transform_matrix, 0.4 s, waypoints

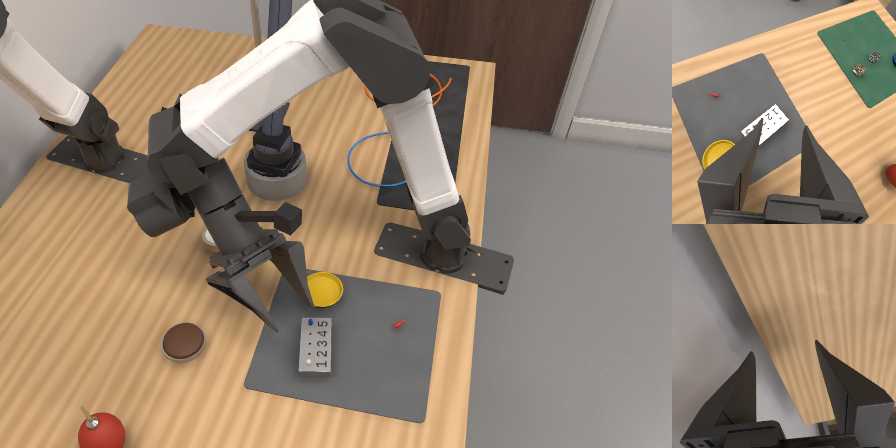R 398 -298 127, 1 3 -100, -3 100 3, 75. L 293 161 102, 31 57 -76, 87 -49 -1, 50. Camera 662 368 719, -62 -25 -74, -36 93 -1
right matrix: -1.000 -0.025 0.006 0.398 -0.025 0.999 0.026 -0.298 -0.007 0.026 -1.000 0.127; gripper: 0.075
left matrix: 0.378 0.871 0.314 0.293 0.656 -0.491 0.573 0.161 0.654 -0.011 -0.757 0.102; gripper: 0.050

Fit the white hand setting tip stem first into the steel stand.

done
